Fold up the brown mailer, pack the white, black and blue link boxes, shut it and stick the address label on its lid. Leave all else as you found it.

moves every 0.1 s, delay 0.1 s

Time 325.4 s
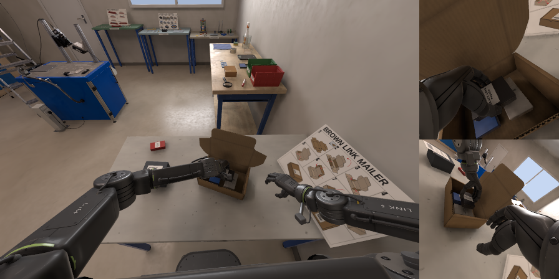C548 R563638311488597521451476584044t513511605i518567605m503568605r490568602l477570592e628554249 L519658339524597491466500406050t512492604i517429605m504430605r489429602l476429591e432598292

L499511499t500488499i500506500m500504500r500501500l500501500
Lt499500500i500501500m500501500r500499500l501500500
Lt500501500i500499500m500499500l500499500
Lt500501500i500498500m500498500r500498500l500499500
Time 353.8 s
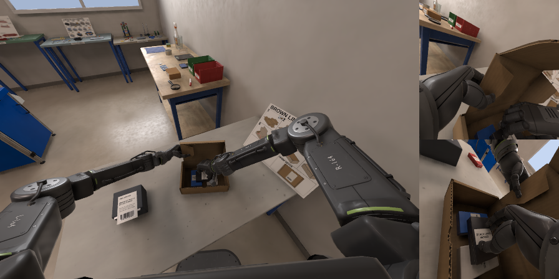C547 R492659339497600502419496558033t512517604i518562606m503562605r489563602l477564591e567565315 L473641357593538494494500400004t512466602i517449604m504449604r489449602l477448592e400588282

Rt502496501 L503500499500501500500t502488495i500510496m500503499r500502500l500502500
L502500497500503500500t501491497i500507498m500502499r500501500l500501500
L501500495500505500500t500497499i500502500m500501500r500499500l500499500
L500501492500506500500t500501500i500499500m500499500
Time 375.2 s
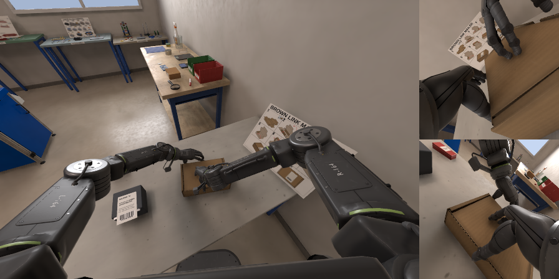C548 R488654326492599494454502589081t513495605i518585606m505595603r490591601l477583589e569573312 L478663359528595516406531483081t514506603i518411604m503411605r490410602l476412586e418587295

Rm499490503
Rm498489503
hold
R501505498i500501500m498488504
hold
Rm499487504
hold
Rm499486503
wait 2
Rm499485503
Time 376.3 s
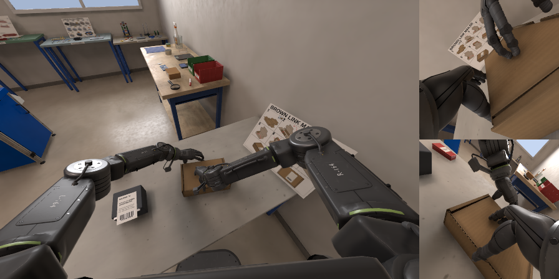C548 R488654327492600495454501589081t513495605i518586605m504593605r490591601l477583588e569574312 L478663359528595516406531483081t514506603i518411604m503411605r490410602l476412586e418587294

hold
hold
Rm498484503
hold
hold
Rm499483503
hold
Rm499483502
hold
Rm499482502
hold
hold
hold
Rm498482502
hold
hold
Rm499482502
hold
Lt499500500
Rm499483503
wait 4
R502501494 L495500504
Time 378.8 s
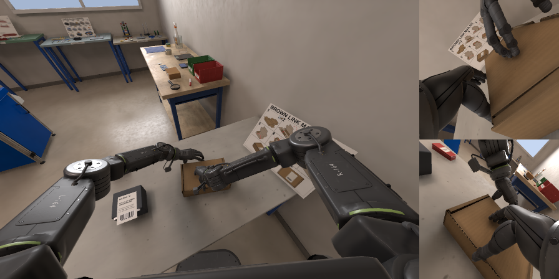C548 R488654327492600495453500589080t513495605i518586605m504590605r490591601l477583588e569574312 L478663359528595516407531483081t513506603i518411604m503411605r490410602l476412586e418587294

R503495492497500499500t500502501i500498501m499484503r500497500l500498501 L489497508501499499500t500497501i500502501m500503500r500503500l500502501
R505489492498498499500 L482484507503494497500t500500501
R506485495499497500500t499499500i500498500m500494500r499495501l499502499 L478468501505489494500t500499502i500504501m500505500r500505500l500503502
R506481497501495500500i500501499m500506498r499496501e509483502 L475455494507485492500t499500501
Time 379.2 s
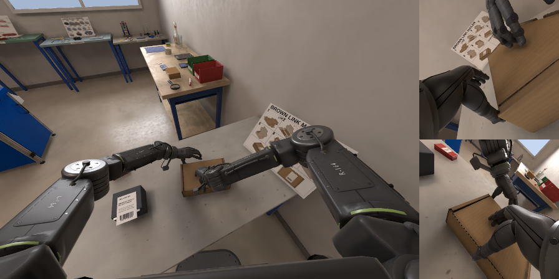C548 R489652324492599493453502588070t513496605i518584606m503575608r490589601l477581589e570573311 L474660361529594518408533480080t513505604i518413605m503413605r490413602l476414587e417587293

R505481497502495500500t499500499i500502499m500506498r500495501l499501500e509483502 L474452490508483491500t499497500i500502500m500502500l500499500
R506482497503494500500i500501499r500496501e509484501 L471458485508483491500t500499500i500501500m500499500r500503500l500503501
R507483499503494500500t500503500i500501499m500499499r500495500l500498501e510486500 L469466481508483491500t500494501i500503501m500501500r500505500l500505502
R509485501503494501500t500503500i500501499r500496500l500497501e511486499 L464477475508483490500t500499500i500502500m500502500r500502500l500502501
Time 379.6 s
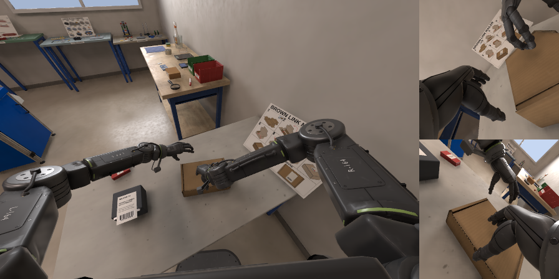C548 R491647324493600495448500586072t512496605i518581607m503581606r490584602l476583588e573567312 L467647359533589530415542468075t513503605i518416605m503415605r490416602l477416588e399581285

R510487502503495501500t500505500i500500499m500496500r500495500l500496502e513488498 L461485469509483490500t500497500i500504500m500505500r500505500l500503501
R512489504503495501500i500497498 L457492465509483490500m500505500r500505500
R513491505503495500500t500502500i500506498m500499500 L455495462509483491500t500498500i500503500m500505500l500504501
R514493508503494500500t500509501i500502500m500497500r500498500 L454497462508483491500t500497500i500504500m500505500r500505500
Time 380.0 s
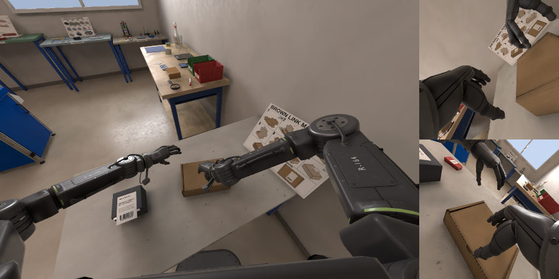C548 R494642325492600498443497582064t513501605i517578607m503578605r490578602l477578591e577563312 L455640350535582545428554457068t513500605i518420606m503419605r490422602l478423591e386586265

R515495509503494500500t500504500i500504499m500495500r500495500l500496501 L453498462508483491500t500495500i500506500m500505500r500505500l499502500
R516497510502494500500i500494500 L454498462509483491500i500504500m500505500r500505500
R517498511502495501500t500500499i500492499m500495500r500495500l500495501 L453498462509482491500t500496500i500505500m500505500r500505500l499501499
R517498511503495501500t500502500i500491500m500496500r500496500l500497500 L454498461509482491500m500505500r500504500l499500499
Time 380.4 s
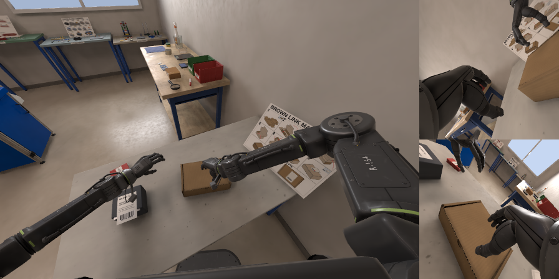C548 R499640329492600501437494577057t513506605i517578606m503573605r490573602l477574592e582560310 L438638337533573560444567450057t513496605i518426606m503426605r490428602l478430593e383594240

R517498511503495501500t500503500i500491500m500495500r500495500l500495500 L453499461509482492500t500495500i500506500m500505500r500505500l499499499
R517497511503494500500t500504500i500497500m500496500r500496500 L453499461509482492500t500492500m500505500r500504500l499498498
R517497511503494500500i500497500m500495500r500495500l500496500 L453499461508481492500t500491500i500504500m500505500r500505500l499493498
R517497511503494500500t500504500i500496500r500496500l500497500 L453499461508481491500t500493500i500505500m500505500r500504500
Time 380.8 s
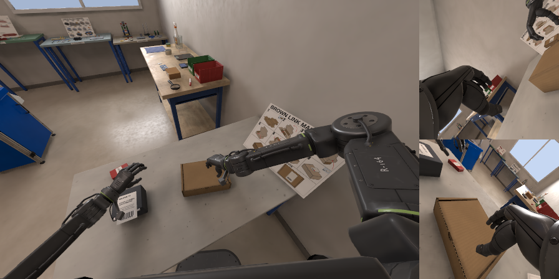C548 R504640333491600504432491573047t513509605i517569606m503567606r490568602l477569592e587559308 L423637326527563573462576448045t513489605i518432606m503432605r490434602l477431593e388599218

R517498511503495501500t500504500m500495500r500495500l500496500 L453499461508481491500i500505500m500505500r500505500
R516498511503495501500t500504500i500495500r500496500l500496500 L454499461509482491500t500495500i500505500m500505500r500504500
R517498511503495500500t500504500i500493500m500495500r500495500l500496500e509492495 L454499461509482491500t500495500i500506500m500505500r500505500
R516497511503494500500t500504500r500496500l500496500e507491496 L455499461509482491500t500495500i500506500m500505500r500504500
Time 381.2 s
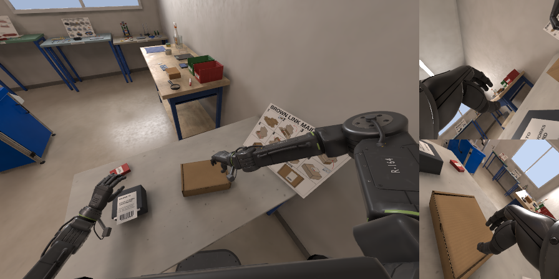C548 R509639337490599506428488568037t513513605i517564606m503562605r490563602l477564592e592557306 L407636314517554583480584449033t513483605i518437606m503438605r490439602l477425591e397601201

R516497510503495500500t500505500e507490496 L457499463508482491500t500497499i500502499m500501499l500501500
R511498507502496500500t500505500 L469500473506487494500t500490497i500506498m500503499
Rt500506499i500496499m500498499 L483500484503492497500t500497499i500503500m500501500l500506500
Rt500502500i500500499m500499500 Lt500491498i500506500m500503500l500511500
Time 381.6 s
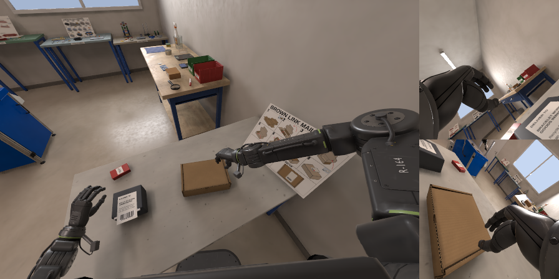C547 R514638341489599509424486564028t513519605i517559606m503559605r490559602l477561592e594554305 L395635304507546589496589454020t513475604i518444604m503442605r490442602l477426592e405602192

Lt501486496i500508498m500504499l500514500
Rm500501500 Lt500504501i500498500m500501500
hold
Lm500498501 B500497503
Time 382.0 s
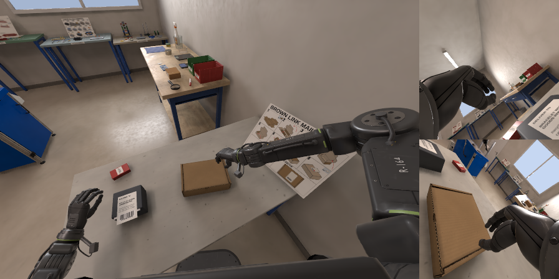C548 R514639341490599509424487563026t513520605i517559605m503559605r490559602l477561592e594554305 L394635303505545589497589455011t513470603i518447604m503445604r490442602l477440592e407603191

B500488513
B501475527
B503461541
B504450552
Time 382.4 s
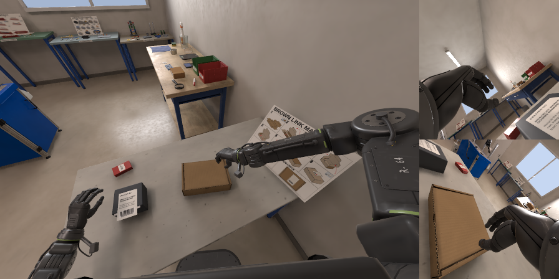C547 R515638341490599509424487563027t513520605i517559605m503559605r490559602l477561592e596554304 L395636303505545589498589455022t513478604i518443605m503443605r490442602l477441592e407603192

R505500500 B504442560
B505437566
B506435569
B506436568
